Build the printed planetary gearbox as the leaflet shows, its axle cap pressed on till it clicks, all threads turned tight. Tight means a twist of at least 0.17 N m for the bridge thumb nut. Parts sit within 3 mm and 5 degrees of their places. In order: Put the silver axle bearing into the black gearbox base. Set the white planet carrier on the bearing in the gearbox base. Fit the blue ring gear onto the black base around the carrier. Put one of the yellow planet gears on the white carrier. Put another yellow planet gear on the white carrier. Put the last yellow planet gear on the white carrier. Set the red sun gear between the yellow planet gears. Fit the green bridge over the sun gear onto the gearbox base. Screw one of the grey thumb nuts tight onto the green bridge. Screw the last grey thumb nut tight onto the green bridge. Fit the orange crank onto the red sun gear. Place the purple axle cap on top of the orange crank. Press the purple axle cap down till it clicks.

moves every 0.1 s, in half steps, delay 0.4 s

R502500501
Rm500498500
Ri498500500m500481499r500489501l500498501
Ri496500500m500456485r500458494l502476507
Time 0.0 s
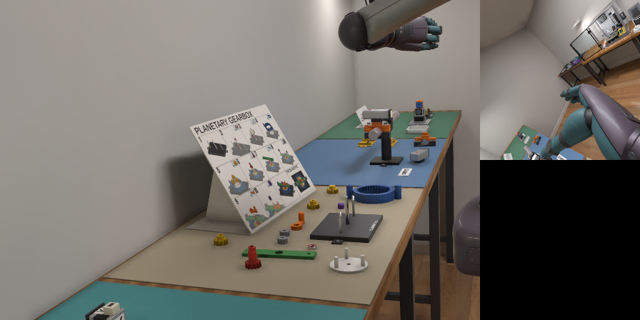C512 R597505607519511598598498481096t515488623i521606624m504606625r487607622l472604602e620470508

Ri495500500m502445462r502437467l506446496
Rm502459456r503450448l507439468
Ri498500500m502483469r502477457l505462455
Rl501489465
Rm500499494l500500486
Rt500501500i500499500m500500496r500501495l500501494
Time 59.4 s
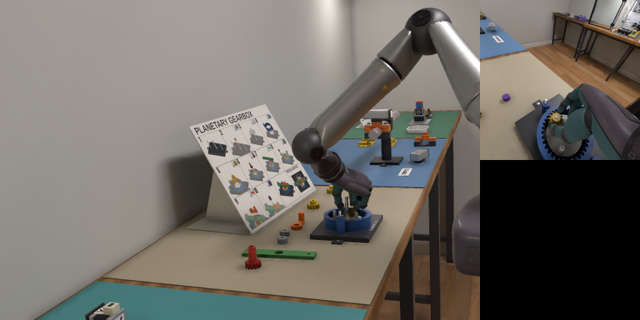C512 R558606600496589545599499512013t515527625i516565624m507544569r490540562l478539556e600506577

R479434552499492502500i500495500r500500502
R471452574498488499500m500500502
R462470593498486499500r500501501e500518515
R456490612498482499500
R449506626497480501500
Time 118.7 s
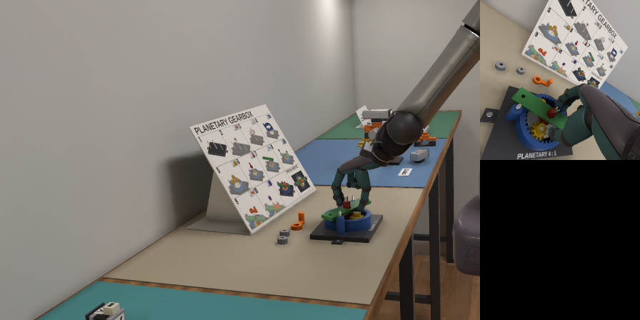C512 R558604597491599511430486570040t515519625i524574625m506575625r490540566l479539559e637488559

hold
R501500498
hold
hold
hold
Rt500505500i500495500m500495500
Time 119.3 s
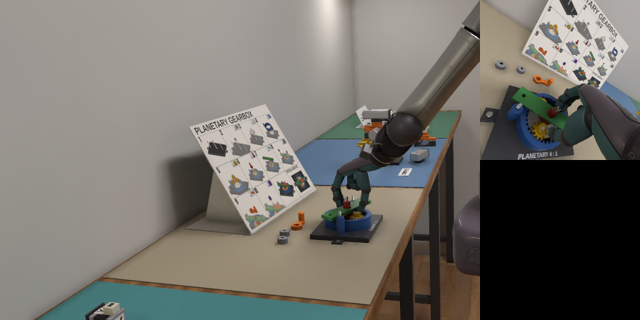C512 R558604597491599511430486570040t515519625i524574625m506575625r490540566l479539559e638488559

hold
Rt500505500i500495500m500495500
Rt500505500i500495500m500495500
Rt500505500i500495500m500495500
Rt500501500i500499500m500499500
Rt500505498i499498499m500497498r500500499
Rt501510497i499496498m500495497r500500497l501501498
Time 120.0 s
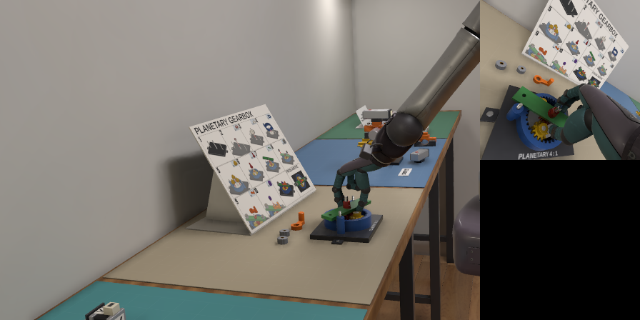C512 R558604597491599511430486570030t515524625i524569625m506569626r490540566l479539559e638489559

Rt501512497i499494499m500494498
Rr500500497l501501497
Ri499494499r500500497
Rl500500498
Rr500500497l500500498
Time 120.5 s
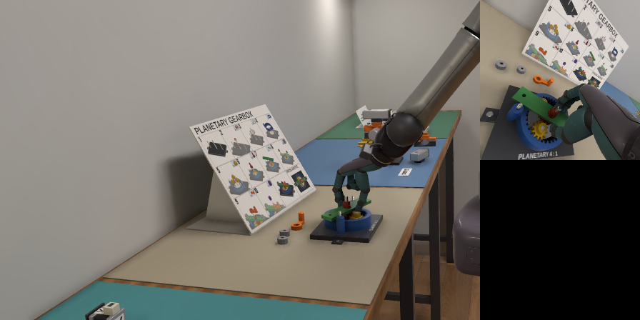C512 R558604597491599511430486570026t515526624i524568625m506568625r490540564l479539558e638489559

hold
Rr500501497l500501498
R503500499496500498500
R502498501494500495500r500501498l500501498
R499496502488500492500
R499494502486500492500
R499490502486500492500i500494498r499501499l500501499
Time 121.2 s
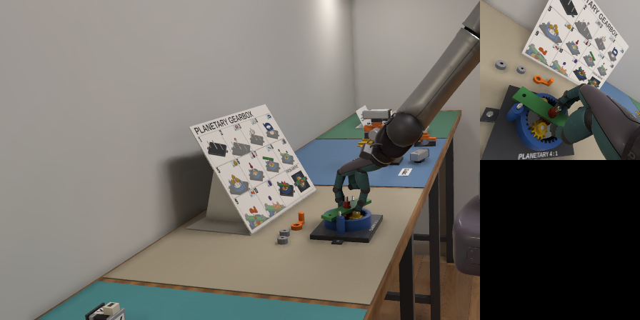C512 R558604597491599511430486570026t515527624i523567626m506567625r490541559l479541553e638488559

R500486500
R500484500495500498500
R500484500
R500484500
R500484500
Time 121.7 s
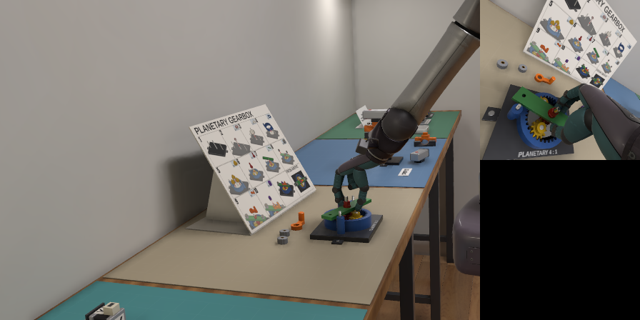C512 R558603597496600503429495570026t515527624i524567625m506567625r490542557l478542551e628482553

R501484498
R501486498
R503488499
hold
hold
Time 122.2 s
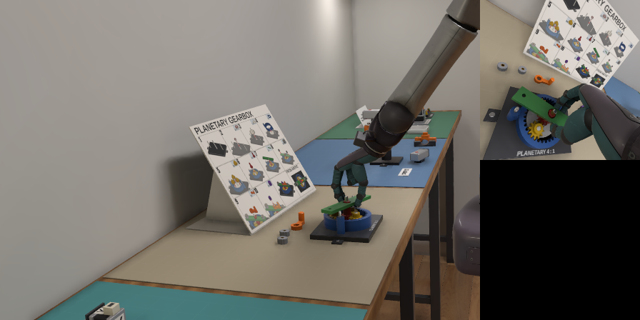C512 R557600597497600501429497571026t515527624i524567625m506567625r490542556l478542551e625479548

R501498498
hold
hold
R500500500500492500500
R499500502500482500500
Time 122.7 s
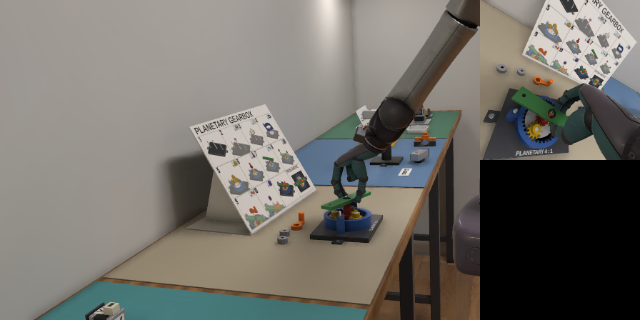C512 R557599597497600501429497571026t515527624i524567625m506567625r490542556l478542551e624478546

R499500502501472498500
R497500503499466497500
R497500501499462497500
R495500502500460500500
R497500501500462500500
R497498501500468500500
R498500499500478500500
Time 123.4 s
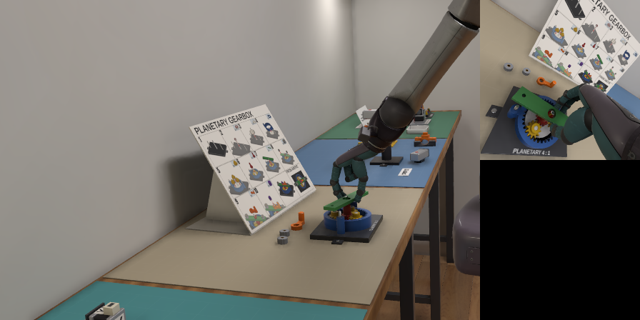C512 R557599598498600501419498559026t515527624i524567625m506567625r490542556l478542551e626480549

hold
R501500498
hold
hold
hold
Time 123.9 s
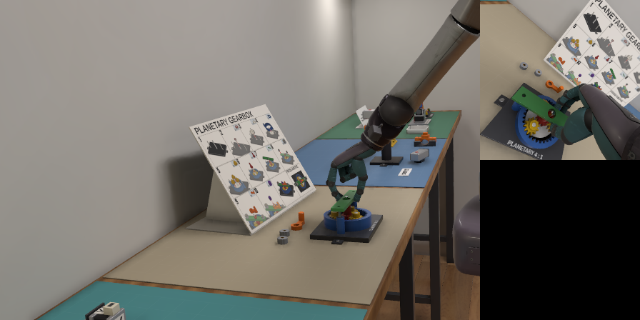C512 R556599598498600500408498540026t515527624i524567625m506567625r490542556l478542551e630483553

R502500501501502498500
hold
R500502500
R501504498
R501506498
R501506498
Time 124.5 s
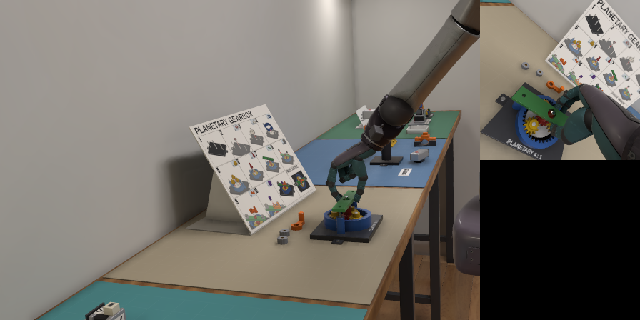C512 R556599598498600500408499539026t515527624i524567625m506567625r490542556l478542551e629483553

R501506498
hold
hold
hold
hold
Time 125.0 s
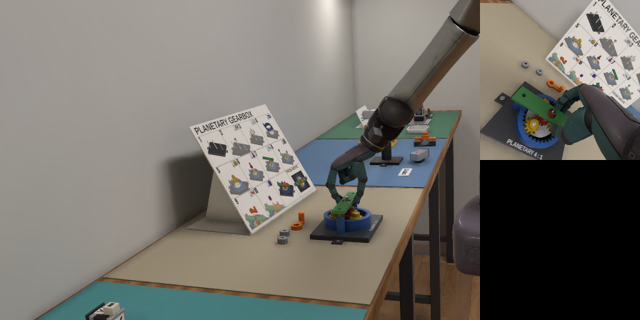C512 R556600598499600500408499540026t515527624i524567625m506567625r490542556l478542551e629483554

R503504499
R503508499
R503510499
R501510498
R501508498
R501506498
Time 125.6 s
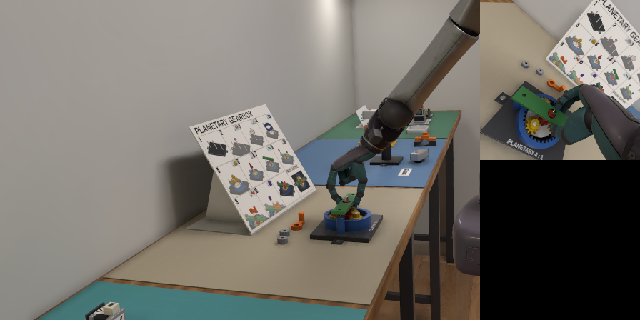C512 R556601598499600500408499539026t515527624i524567625m506567625r490542556l478542551e630484555

hold
hold
hold
Rt501505499i500497500m500497499
Rt500499500i500499500m500499500
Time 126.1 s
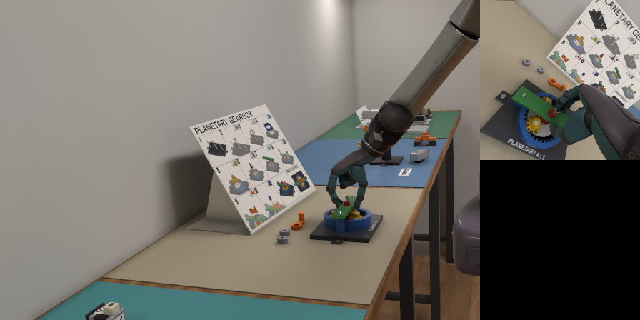C512 R556603598499600500408499539026t515527624i524567625m506567625r490542556l478542551e630485557

Rt500498500i500502500m500502500
Rt500496500i500504500m500505500
Ri500505500
Rt500497500i500503500r500499501l500499501
Rr500500503l500500503
Rr500499504l500499504
R501488498500498500500r500499507l501498506
R497468497l501498504
R488442492501490498500r500500504e470464445
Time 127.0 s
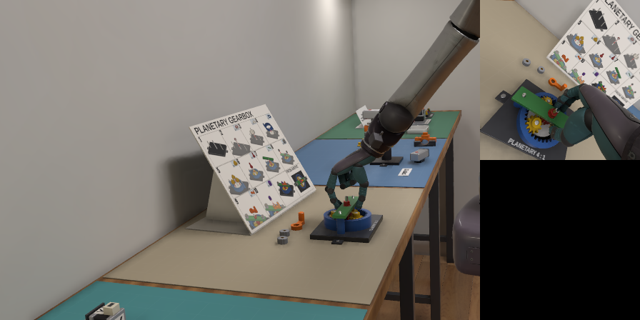C512 R556603598499600500408499539036t515522624i524572625m506572625r490541557l478542552e630485557

R472418485501480498500r500500502l500500501
R453412477500464500500l500500501
R435422468498448499500r500500501
R426444464498434499500i500501500l501500501
R423462463498426499500
